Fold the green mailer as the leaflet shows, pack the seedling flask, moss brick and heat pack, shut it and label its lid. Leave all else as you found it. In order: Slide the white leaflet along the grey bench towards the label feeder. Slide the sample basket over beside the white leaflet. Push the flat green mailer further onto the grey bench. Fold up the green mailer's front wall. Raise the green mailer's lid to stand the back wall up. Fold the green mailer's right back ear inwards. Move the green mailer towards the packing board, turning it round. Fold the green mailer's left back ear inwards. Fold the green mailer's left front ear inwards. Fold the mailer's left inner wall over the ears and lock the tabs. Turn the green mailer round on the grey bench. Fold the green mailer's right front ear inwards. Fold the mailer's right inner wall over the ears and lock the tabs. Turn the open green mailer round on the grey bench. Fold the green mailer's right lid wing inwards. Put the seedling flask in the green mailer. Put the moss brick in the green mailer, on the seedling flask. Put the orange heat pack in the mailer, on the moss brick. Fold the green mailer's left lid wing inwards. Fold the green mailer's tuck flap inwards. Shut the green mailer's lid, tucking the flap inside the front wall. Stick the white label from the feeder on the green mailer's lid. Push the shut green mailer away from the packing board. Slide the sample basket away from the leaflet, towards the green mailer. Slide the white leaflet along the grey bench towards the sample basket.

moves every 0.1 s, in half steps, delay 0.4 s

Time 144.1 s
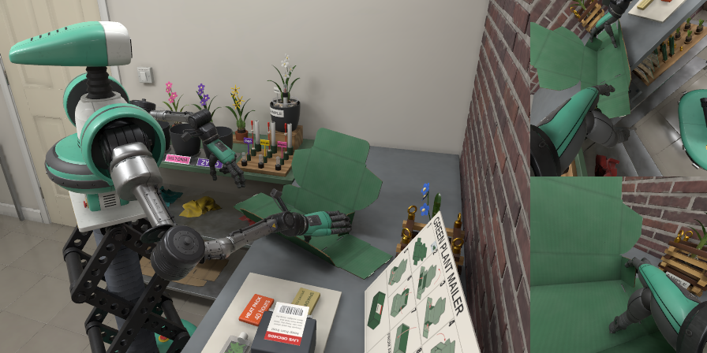C527 R538690532516583553594471516096t501496622i521628608m504631608r488631604l469625584e450640442 L459671590488599506413486547094t515479625i525372612m505368617r491471596l481467593e381630653

L563532577503534503500m500494495r500499495l503500495
L571536587503538503500i500499499m500495496r500499495l502500495
L574538584503536500500i500499499r500499495l502500495
L578540576503532500500r499498495l502500495
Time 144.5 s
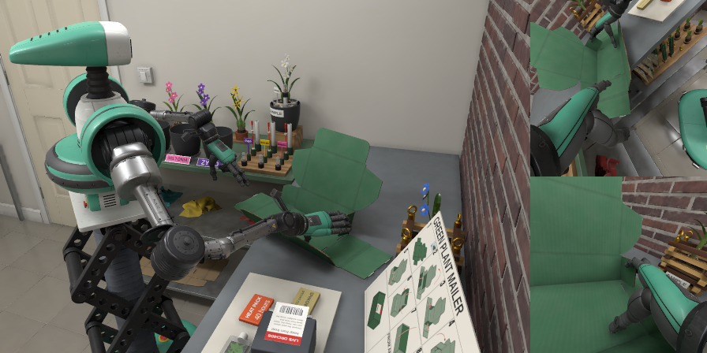C527 R538690532516583553594471516096t502496622i521628608m504631608r488631604l469625584e450640442 L460671591488599507414486549096t515479625i526360601m504353608r492474586l481470587e381629653

L584542568503526500500m500500499r499498495l502500495e567500471
L589544562503520500500m500499498r499498496l502500495
L592544559503518500500m500498497r500498496l502499495
L590542553503518500500m500496495r500497496l502499495
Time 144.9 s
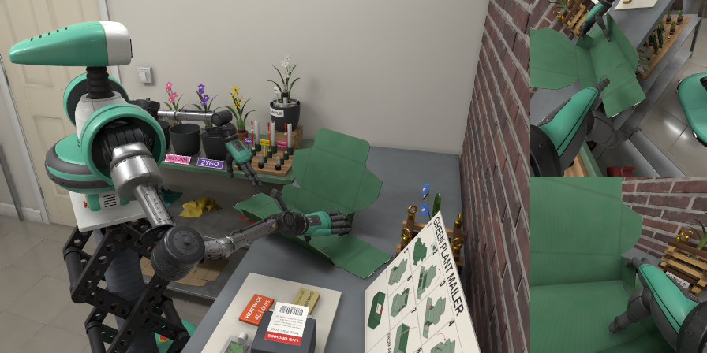C527 R538690532516583553594471516096t501496622i521628608m504631608r488631604l469625584e450640442 L473678607487599511429483568096t515479625i527356597m504346602r492473579l482471581e387629652

L585536531504514499500r499497496l502499495
L579526492r499497496l501499495
L555514460l501499495
L518502446500496497500l501499495
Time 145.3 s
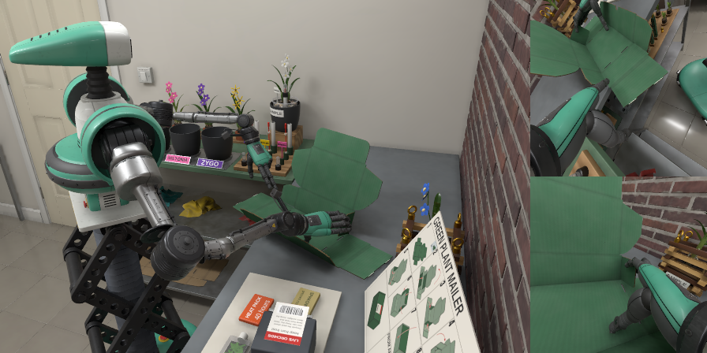C527 R538690532516583553594471516096t501496622i521628608m504631608r488631604l469625584e450640442 L488685618488598513439482577096t515479625i527355596m504348604r491471574l481471576e402629644

L483496444497490497500m500499499l501498496
L461492446496486495500i501499498l500498496
L456492443495482494500i502496494l500498496e446518547
L460494435493474495500m500501500
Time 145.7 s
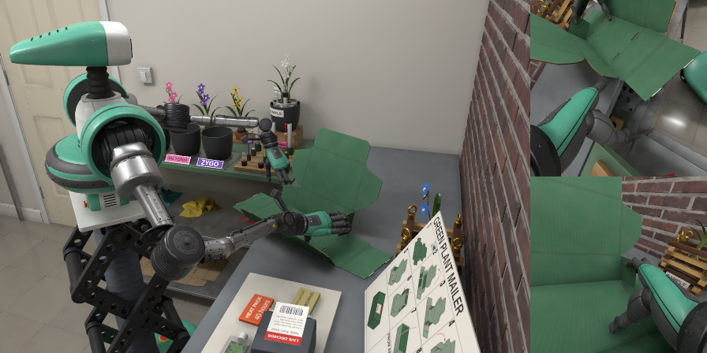C527 R538690532516583553594471516096t502496622i521628608m504631608r488631604l469625584e450640442 L505692620489598515446482582096t515479625i527355596m504345601r491467567l481469569e419627630

L465494425492468496500i505495494
L471490423493464495500i506496494m500502502
L476490424495462497500i506496493m500501501
L485492422497462500500i503498495
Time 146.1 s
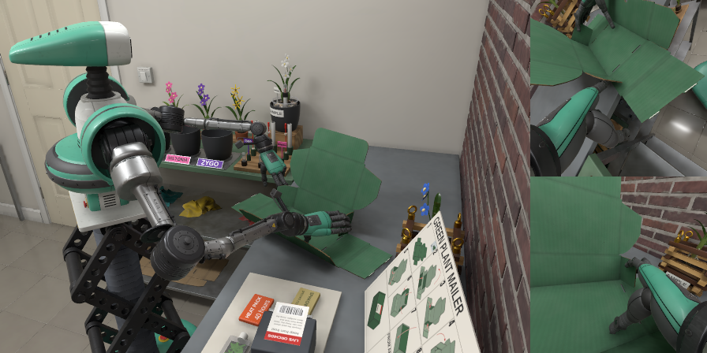C527 R538690532516583553594471516096t501495622i521628608m504631608r488631604l469625584e450640442 L500691609491599513438485577096t515479625i525356597m504344600r491467567l480467564e410631636

L498496422498464501500i498502502m501498499
L514498422501466502500i496505507m502497498
L528502430503468503500i496505507m503496496
L539506450501474504500m503496495
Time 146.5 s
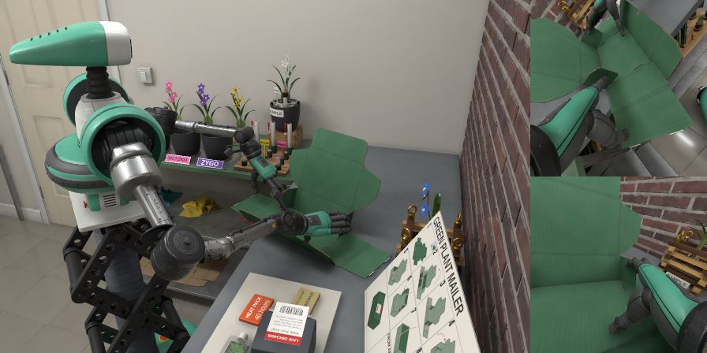C527 R538690532516583553594471516096t501495622i521628608m504631608r488631604l469625584e450640442 L494689595492599507420489559096t515479625i531352590m504348603r491467567l480467562e403634640

L544510469501478504500i499501502m501495492
L543512483501482502500i499500501m499495492
L521506494501492502500m496495492
L478496511500510497500m494495492
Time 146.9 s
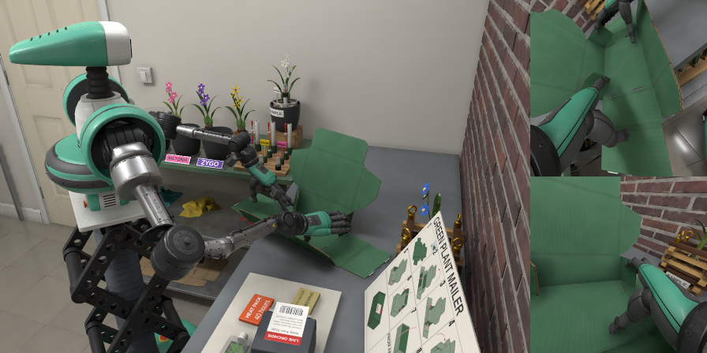C527 R538690532516583553594471516096t501495622i522628608m504631608r488631604l469625584e450640442 L495689579489599505408488538096t515479625i528355595m505346602r491467567l480467562e408637634

L447488533499524496500m493495492
L438492561499534496500m495495492e439490573
L446494580497538497500m499496493e437480572
L456498595497540500500m504500500
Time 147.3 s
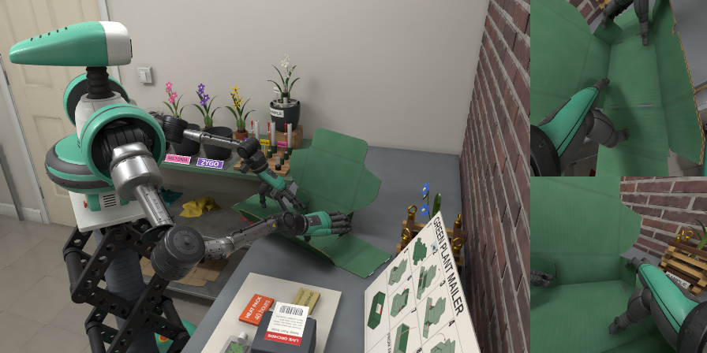C527 R538690532516583553594471516096t501495622i522628608m504631608r488631604l469625584e450640442 L502691575487599504405486527096t515479625i527356597m506343598r491467567l480467562e414638626

L449496580498534501500m506504507
L423494545500522503500m504505508
L397490510501512504500m501504506
L384490494502506506500m500503504
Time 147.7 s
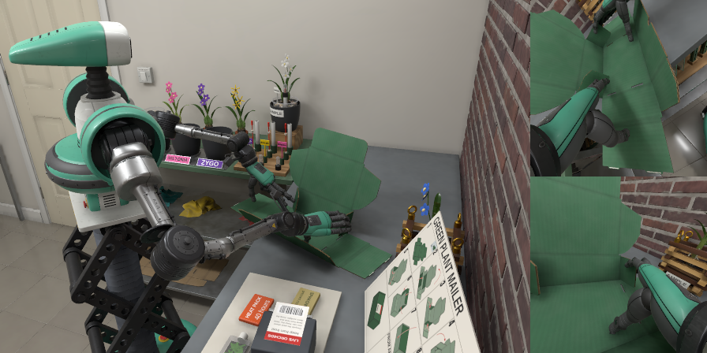C527 R538690532516583553594471516096t501495622i521628608m504631608r488631604l469625584e450640442 L492689585491599506412489546096t515479625i527356597m500338589r491467567l480467562e404636638

L406492492504504505500
L447496495m500502502
Lm500502502
hold
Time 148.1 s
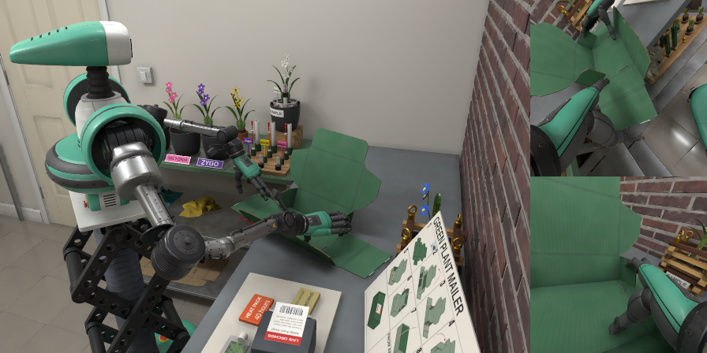C527 R538690532516583553594471516096t501495622i522628608m504631608r488631604l469625584e450640442 L477688595491599507421489560096t515479625i527356597m505343598r491467567l480467562e390633648

hold
hold
L469512471
L438522443500502500500
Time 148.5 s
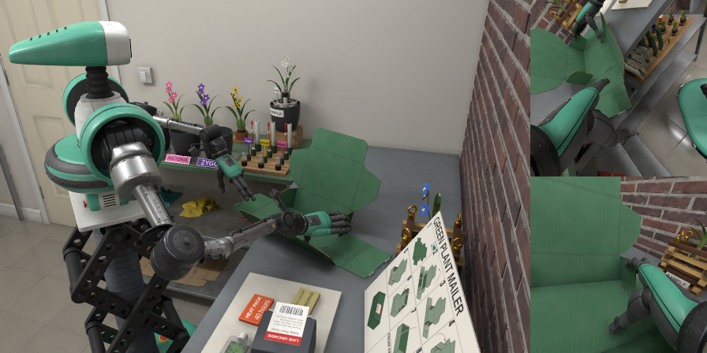C527 R538690532516583553594471516096t501495622i522628608m504631608r488631604l469625584e450640442 L464686594490599509422487562096t515479625i527356597m505346601r491467567l480467562e381632652

L420528424e476518496
L434524422498502501500
L475522425
L520514432
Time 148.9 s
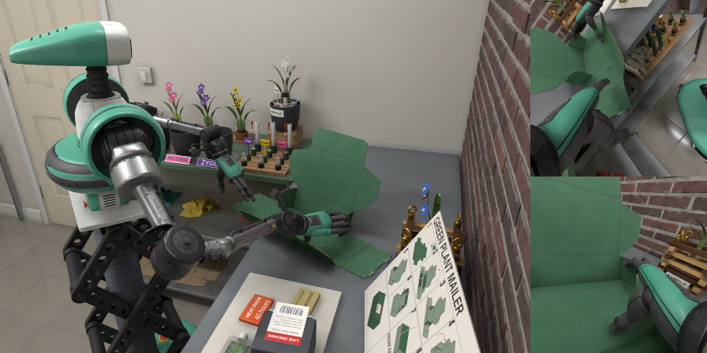C527 R538690532516583553594471516096t501495622i522628608m504631608r488631604l469625584e450640442 L463687593489599509422486561096t515479625i527356597m505346602r491467567l480467562e381632652

L549502465500504500500
L557488503499506498500
L558478530497508497500
L557476538497508497500m499500500
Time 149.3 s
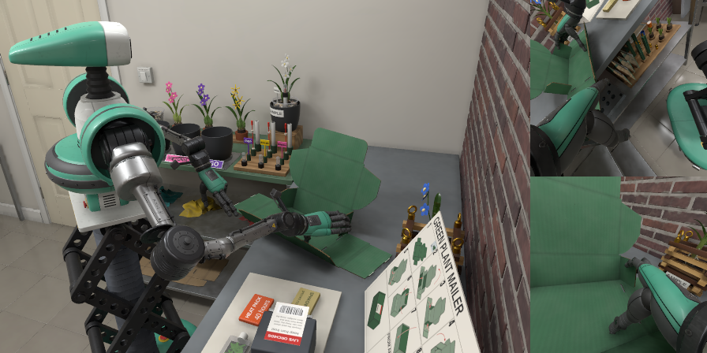C527 R538690532516583553594471516096t501495622i522628608m504631608r488631604l469625584e450640442 L450693578489599509423486563096t515479625i527356597m505347602r491467567l480467562e379637650

L563478536499512498500m498500500
L570480526500516500500
Rt495498499 L576484508503518500500m497499498
Rt492497498 L580488494504518502500m495496495
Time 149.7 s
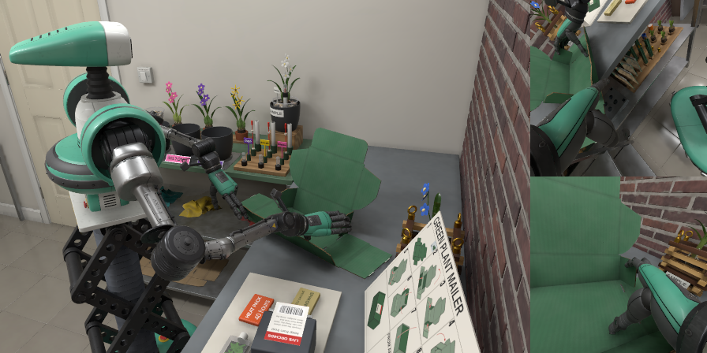C527 R538690532516583553594471516096t502495622i522628608m504631608r488631604l469625584e450640442 L460691575490599508426487565096t515479625i527356597m505347602r491467567l480467562e387638646

Rt490496497 L580498481507514505500m494492491
Rt489493495m505496502 L578506472509510505500m492490488
Rt489491495i497501499 L567510458509508505500m491490486
L551508448509508505500m490494490
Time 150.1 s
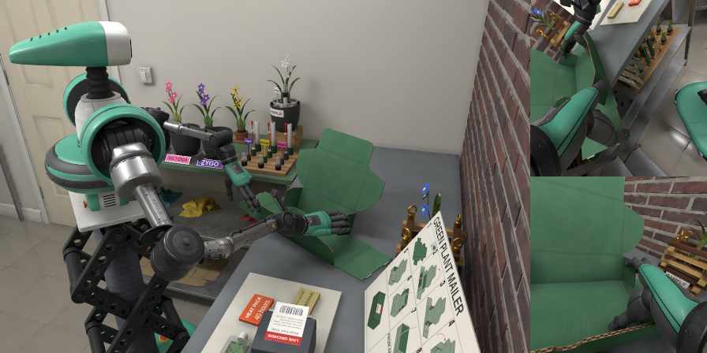C527 R538690532517583553594471516096t502497623i521629608m503632607r488631604l469625584e450641442 L473687581491599509433487573096t515479625i527356597m506350606r491467567l480467562e396635644

L528510446m490496492
L509518448503502500500m490497494l501499501e525500467
L498520473m492501500l501497504
L490516503498498504500m498508509r500499502l501496506
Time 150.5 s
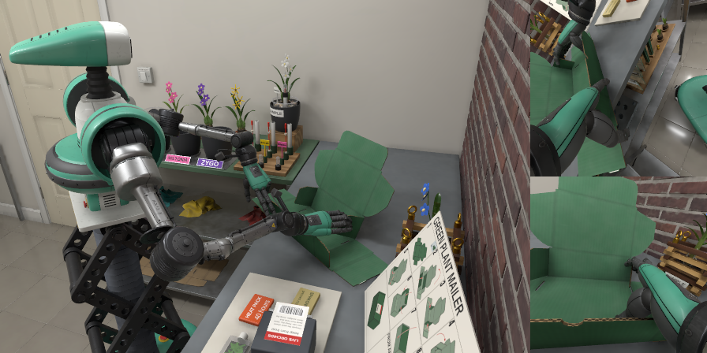C527 R539690532518583553594470514096t500500623i524629608m498633606r486631604l469625584e450642443 L488688576488598516442480579096t515479625i527356597m505343598r491467567l480467562e411634633

L474506537497494505500m505513515
L455496565494490502500m510512514l500496505
L430492573492488499500m507503505r500501499l501498502
L413490564486488496500m502496496r500501497l501501499
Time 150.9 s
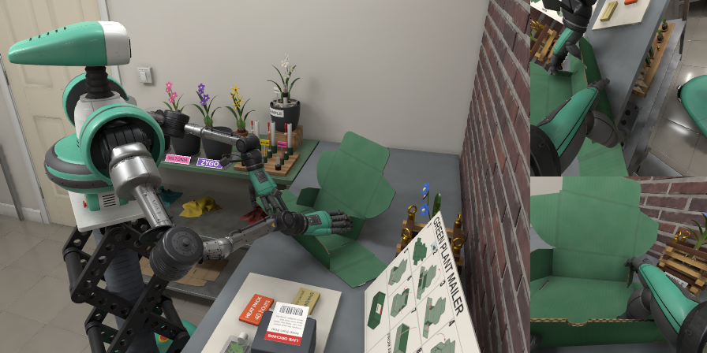C527 R539690532518583553594470514096t496501623i524629608m498632606r486631604l469625584e450641442 L491688567491598518444480580096t515479625i527356597m498341594r491467567l480468560e417633627

L412496567485488491500m498493493r500501498l502502497
L422498579484488490500m498495494l501502497
Rt495494497 L437500593483488488500m499498497
Rt494495497 L452500596483488488500e387466548
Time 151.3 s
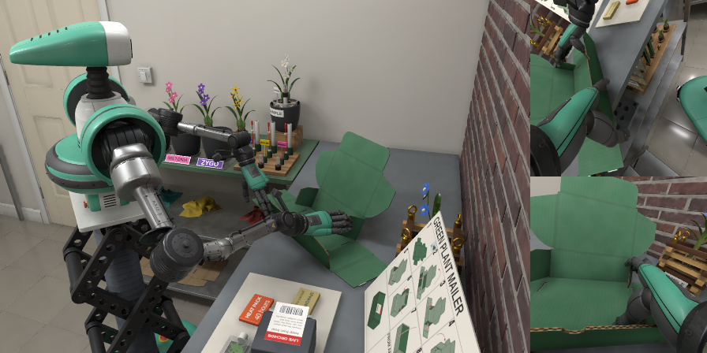C527 R539689532518583553594470514096t496498623i524630607m499632606r486631604l469625584e449641442 L483687577491599514439484578096t515479625i527356597m506353609r491467569l480463566e406634638

L473500568490490490500l501501499e429472527
Rt494496497
L501500502m500500501
Ll501500500
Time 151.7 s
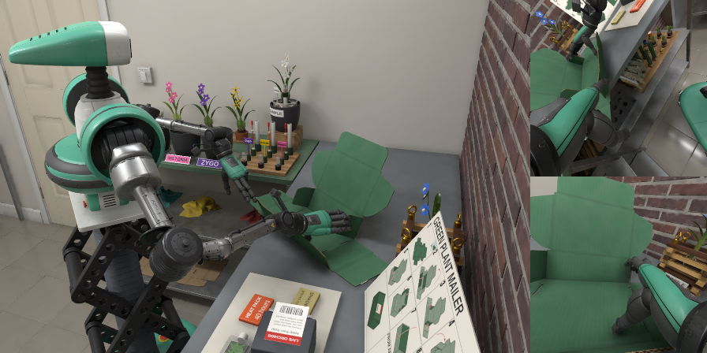C527 R538689532518583553594470515096t495497622i524630607m500632607r487631604l469625584e449641442 L467686592499600502433497574096t515479625i527356597m504347602r491468567l480466563e381633652

hold
hold
L472502472506490511500
L447506445512480518500
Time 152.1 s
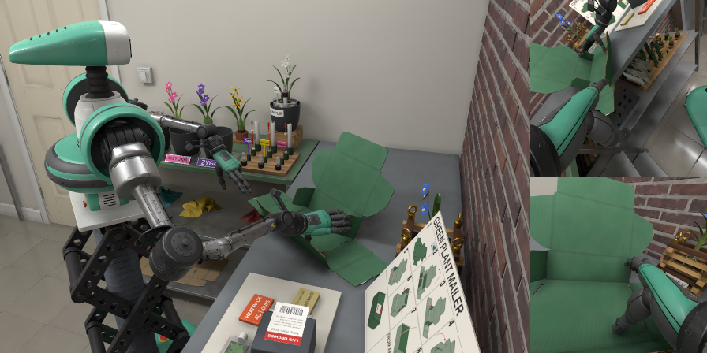C527 R538689532518583553594470515096t495497622i524630607m500632607r487631604l469625584e449641442 L464686600503600498429504571096t515479625i527356597m504346601r491468567l480466562e372629655

L454512431514474517500
L487520436510474512500
L518526444505476506500
L536528452503480503500
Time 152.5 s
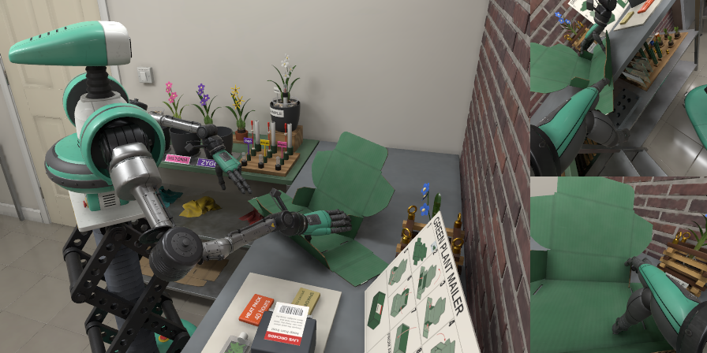C527 R538689532518583553594470515096t495497622i524630607m500632607r487631604l469625584e449641442 L462686599501600499428501569096t515479625i527356597m504347602r491468567l480466562e372629655

L546524462500482500500
L547518472500486500500
L546506493500496500500
L546494512502506499500
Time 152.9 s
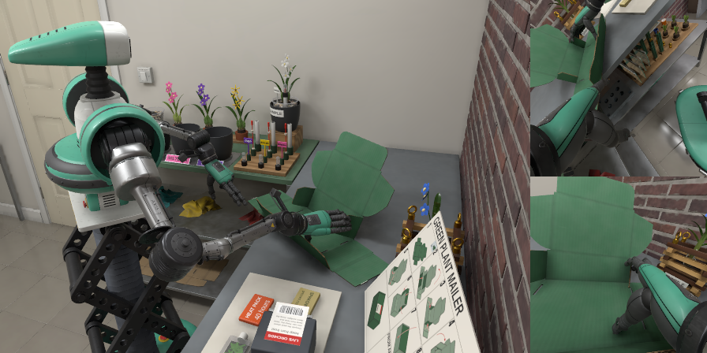C527 R538689532518583553594470515096t495497622i524630607m500632607r487631604l469625584e449641442 L457690586491599506417490555096t515479625i527356597m504347602r491468567l480466562e377635651

L547488523500514497500
L546490522499520498500m500500499
L549492519500524500500m499499498
L548494515500524500500m498497496
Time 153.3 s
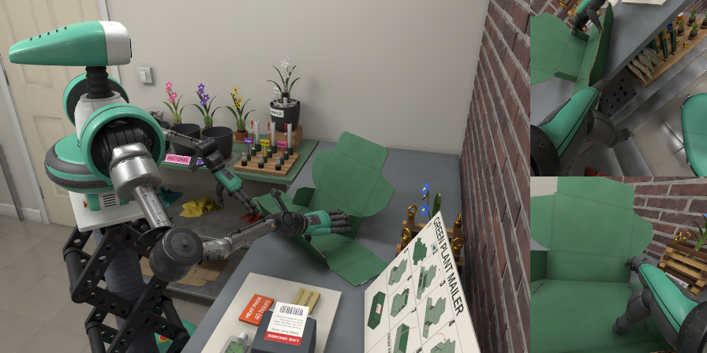C527 R538689532518583553594470515096t495497622i524630607m500632607r487631604l469625584e449641442 L466693581490599505413489547096t515479625i527356597m504347602r491468567l480466562e385641645

L532496507m498496494
Lm498495494
L503500500500500500500m498495494
Lm498499500
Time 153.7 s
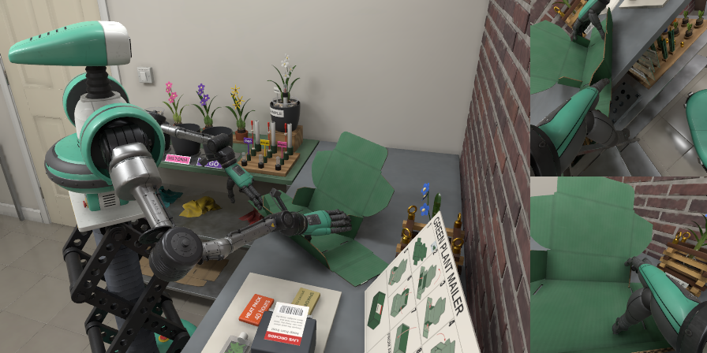C527 R538689532518583553594470515096t495497622i524630607m500632607r487631604l469625584e449641442 L475691585491599506419489558096t515479625i527356597m505348603r491468567l480466562e391638645

Lm499502503
Lm500504505
L517500505500510500500m502504505
L538498508501524502500m503502503
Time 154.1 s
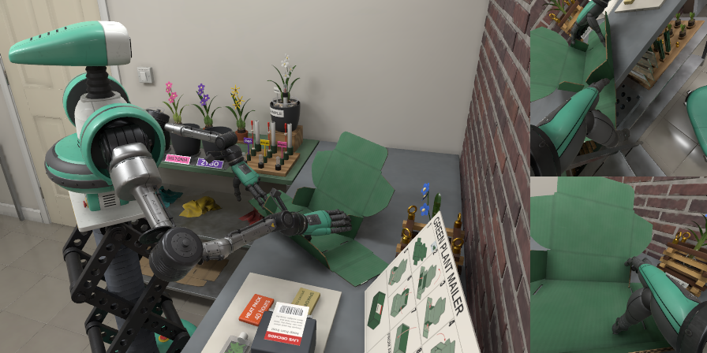C527 R538689532518583553594470515096t495497622i524630607m500632607r487631604l469625584e449641442 L479691586492599507423489563096t515479625i527356597m504345599r491468567l480466562e394637644

L553492508504534502500m503499499
L555492504505538503500m501495494
L556492498507538502500m499494493
L559492493508536501500m497494493
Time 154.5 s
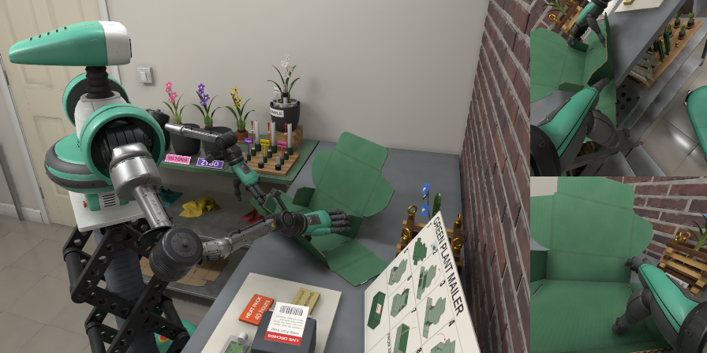C527 R538689532518583553594470515096t495497622i524630607m500632607r487631604l469625584e449641442 L479691586492599507425490565096t515479625i527356597m504349605r491468567l480466562e395637643

L559492483512532493500m496494493
L555496473516526485500m495495492
L542500463516520485500m496495492e539484468
L529500453514516491500m499495492
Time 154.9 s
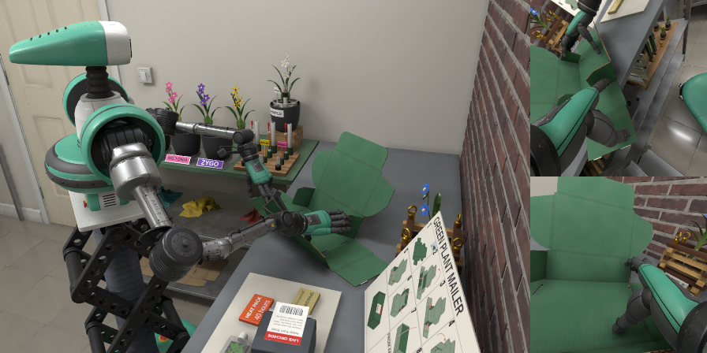C527 R538689532518583553594470515096t495497622i524630607m500632607r487631604l469625584e449641442 L490689588492599512444486581096t515479625i527356597m506349605r491468567l480466562e406634637

L512504449510512497500m502496494
L502510452504508499500i501499498m504499498
L498508481500502500500m503500500
L497500515498498501500i502498497
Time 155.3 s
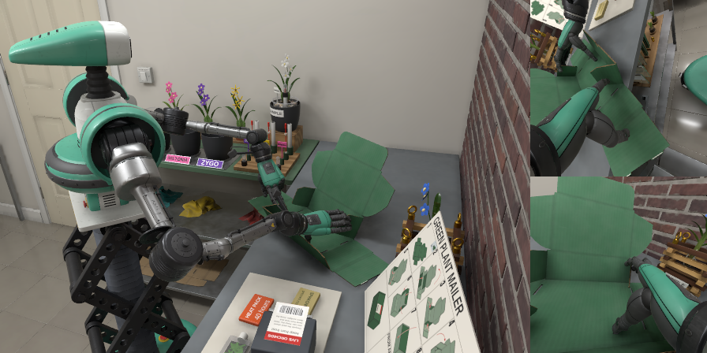C527 R538689532518583553594470515096t495497622i524630607m500632607r487631604l469625584e449641442 L501688583502598522459481589096t515479625i526357597m501344600r491468567l480466562e417631629

L488494546494490505500i503499498m500499499
L473494558488484510500i503500500
L454498564482482512500i502501502m500500499
L438500563480482511500i499503505m500501501
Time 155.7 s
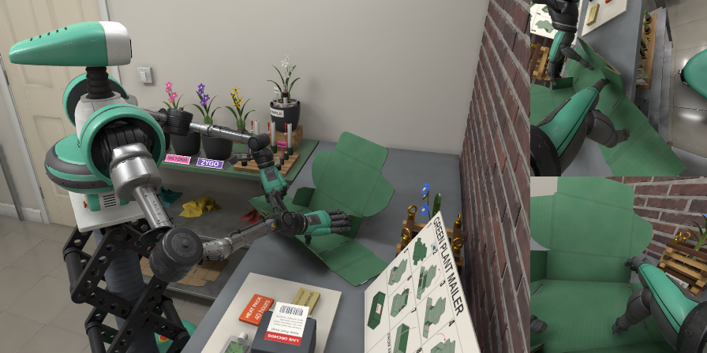C527 R538689532518583553594470515096t495497622i524630607m500632607r487631604l469625584e449642442 L502689575505597526464478591096t515479625i526357597m503344599r491468567l480466562e420630624

L436500573479484506500i498501502m500502502
L443496585480486498500
L457492599480490491500e412498559
L470490605480492488500
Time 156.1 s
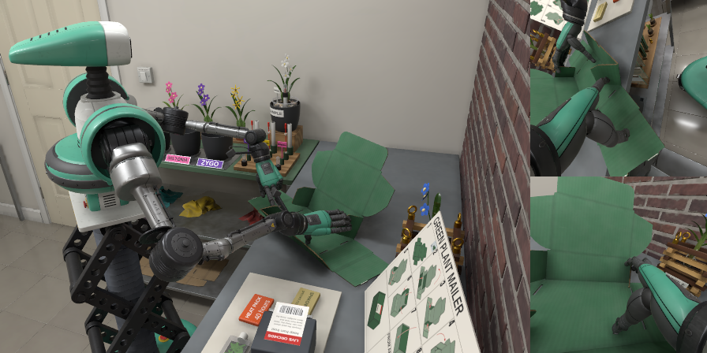C527 R538689532518583553594470515096t495497622i524630607m500632607r487631604l469625584e449642442 L496688585498598518457483589096t515479625i529356595m504344600r491468567l480466562e414632632

L485490579485494491500
L494498536
hold
L503502497
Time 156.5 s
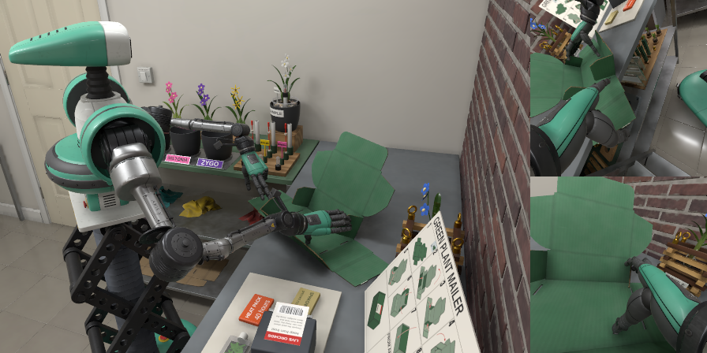C527 R538689532518583553594470515096t495497622i524630607m500632607r487631604l470625584e449641442 L484687601498600504449496586096t515479625i527357597m504346601r491468567l480466562e396634645

hold
hold
Lt500511500i499506506m500509508r499499508l501501505
Lt500522500i494540526m500551523r497474546l499493532
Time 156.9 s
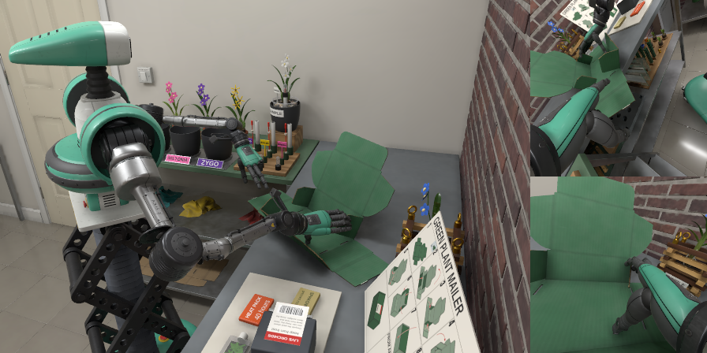C527 R538689532518583553594470515096t495497622i524630607m500632607r487631604l470625584e449641442 L482686611503600497446504584096t515479625i527357597m504346602r491468567l480466562e389633649

Lt500525500i494540526m500545521r496433554l494461547
Lt500522499i496526516m500531511r495434540l490434532
Lt500513498r499456510l491442508
Lt500507498r501485498l499470495
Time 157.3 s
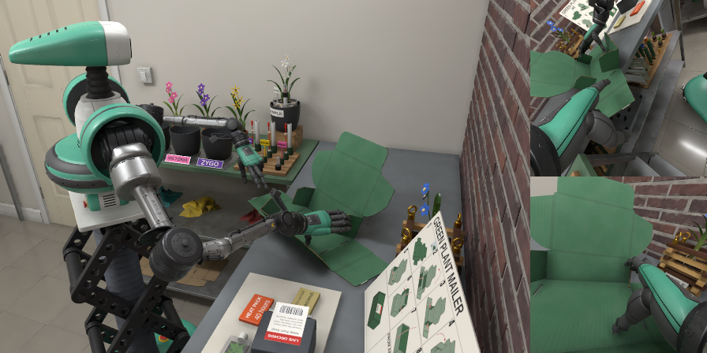C527 R538689532518583553594470515096t495497622i524630607m500632607r487631604l470625584e449641442 L482686611502600497446503584096t515485625i527361602m504353608r491468573l481467566e389633649

Lr501490498l501490496
Ll502495497
Ll501495497
Lt500495501i500501500m500501499r500501500l500501501
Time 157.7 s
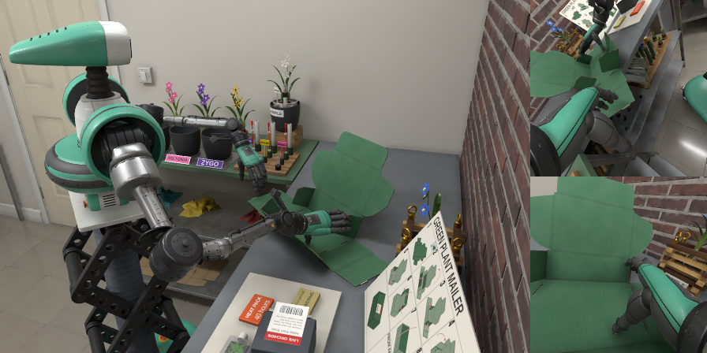C527 R538689532518583553594470515096t495497622i524630607m500632607r487631604l470625584e449641442 L482686611502600497446503584096t515511623i521394624m504394625r487401623l471404607e389633649

L504500502495492497500t500488501i500506501m500506499r500507500l500505502
L505500503487480490500t500484501i500511501m500512500r500512500l500510505
L504500505483472485500t500487501i500514501m500513501r500512500l500507503
L503500503482468484500t500494500i500512500m500513500r500512500l500506503
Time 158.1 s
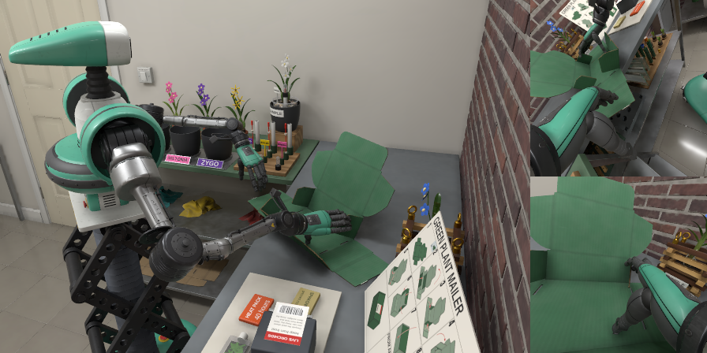C527 R538689532518583553594470515096t495497622i524630607m500632607r487631604l470624584e449641442 L482686611502600497446503584096t515512623i521394624m504394626r487393622l473399604e389633649

L504508505480470482500t500493500i500502500m500501500r500506500l500501501
L501518507478474482500t500500499i500499500m500501500r500501500l500502501
L494538515477482478500t500496500i500502500m500502500r500502500
L489558522476490473500t501484499i500511500m500507499
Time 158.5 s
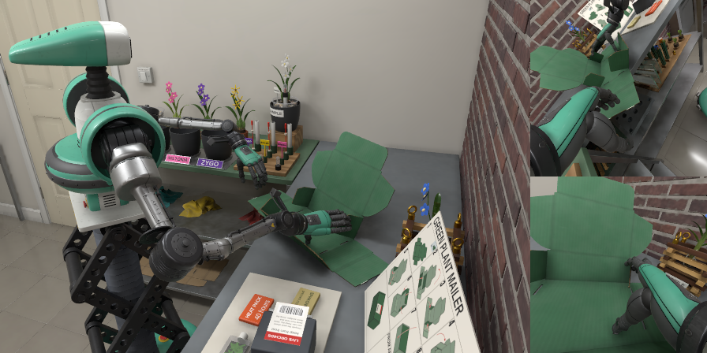C527 R538689532518583553594470515096t495497622i524630607m500632607r487631604l470624584e449641442 L483685611510599490436514575073t515496624i521408626m504407626r487406622l472408608e384634650

L489578522476496473500t500500501i500502500m500502500l500501500
L495590512474498472500t500505500i500499500m500501500
L507582489478498474500
L519566466484498477500
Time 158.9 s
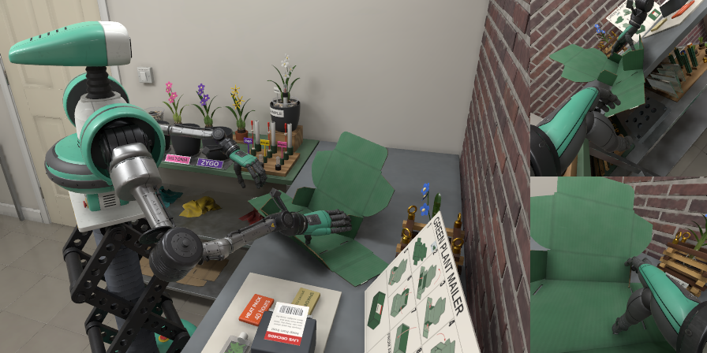C527 R538689532518583553594470515096t495497622i524630607m500632607r487631604l470624584e449641442 L483690613527594478428535561065t515492624i521411626m504411625r487411622l472410609e374639649

L530522458489500483500e524532457
L528482459493502488500
L527444470494508492500m500499500
L524424473495514494500
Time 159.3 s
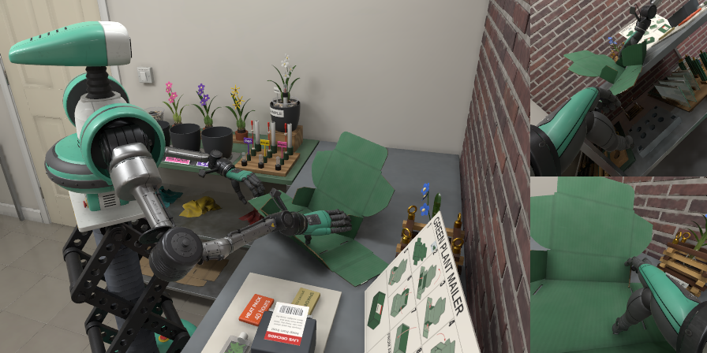C527 R538689532518583553594470515096t495497622i524630607m500632607r487631604l470624584e449641442 L483706613544582463436557552065t515493624i521413626m504413625r487412622l472411609e370653637

L527416473495518494500
L530420470493520495500m500498500
L538428461491524492500e554484503
L544438453490526490500
